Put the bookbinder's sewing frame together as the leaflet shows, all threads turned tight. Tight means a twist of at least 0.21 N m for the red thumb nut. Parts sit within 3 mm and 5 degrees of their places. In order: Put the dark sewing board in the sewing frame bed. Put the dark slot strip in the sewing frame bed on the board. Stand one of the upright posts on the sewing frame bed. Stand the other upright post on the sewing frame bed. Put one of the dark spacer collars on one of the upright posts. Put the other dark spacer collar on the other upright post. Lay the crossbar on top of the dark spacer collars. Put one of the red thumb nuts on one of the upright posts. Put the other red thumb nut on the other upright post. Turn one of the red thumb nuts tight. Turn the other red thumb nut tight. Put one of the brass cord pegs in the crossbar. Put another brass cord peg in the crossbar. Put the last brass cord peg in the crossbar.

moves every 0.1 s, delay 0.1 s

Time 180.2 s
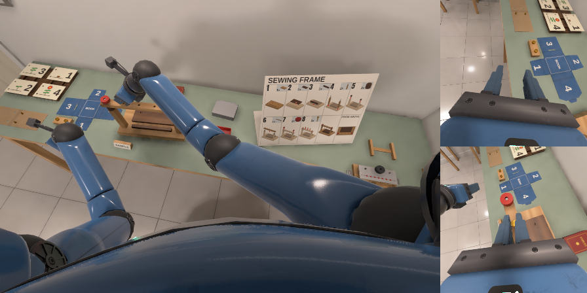C562 R409650376431569520528500596012e505618307 L347673350432565533544500590044e431648265

hold
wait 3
R500499500500500500513
hold
hold
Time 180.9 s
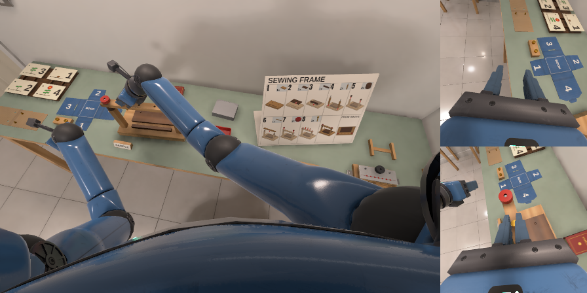C562 R409651376431569520528500596012e505618306 L347673350432565533544500590044e431648265

hold
hold
hold
R502498499
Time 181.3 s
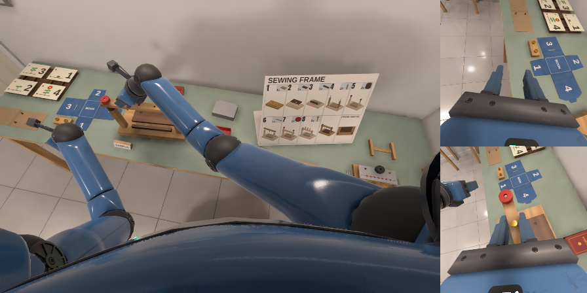C562 R409651376431569520528500596025e505618307 L347673350432565533544500590044e431648265

R508490497
R515480496
R519470496500501500500
R523466497500503500504
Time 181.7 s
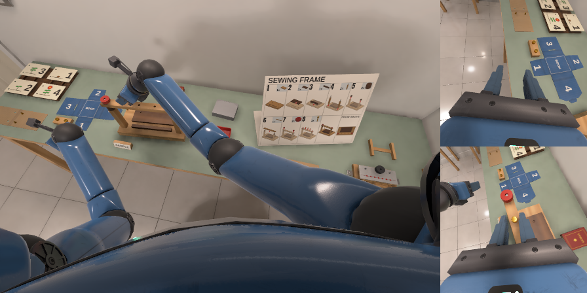C562 R414645375431569521529500596025e507620305 L347673350432565533544500590044e431648265

R538479498500507500500
R555497499499511500500
R563506499499513500500
R565507500500514500500
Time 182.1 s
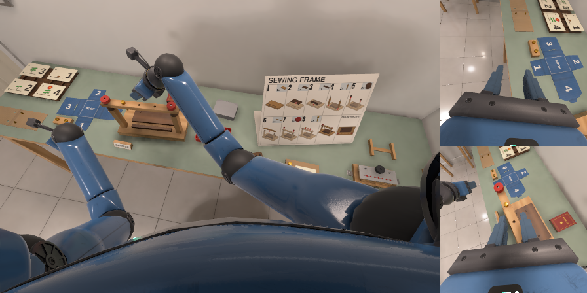C562 R436638374435569531543500590029e519633300 L347673350432565533544500590044e431648265

R565508499500514500500
R565508499500513500500
R564508499500513499500
R565508499500514499500
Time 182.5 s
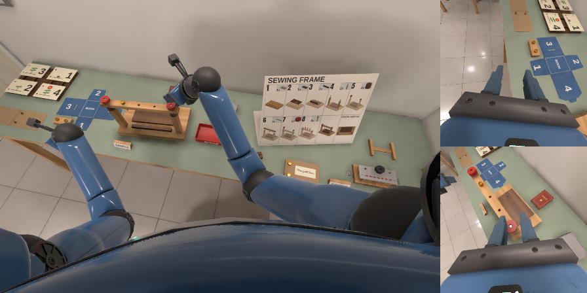C562 R465641374442569544560500580029e533643290 L347673350432565533544500590044e431648265

R565508499500514500500
R566508500499514500500
R566508499499514500500
R565508499500513499500
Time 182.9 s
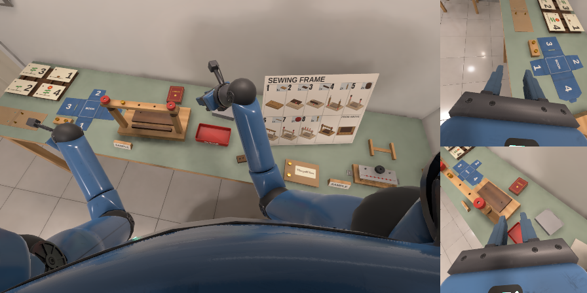C562 R493645373452569554576501565029e545649280 L347673350432565533544500590044e431648265

R565507499500513499500
R566507499500514500500
R566508498500514500500
R566508497500514499500
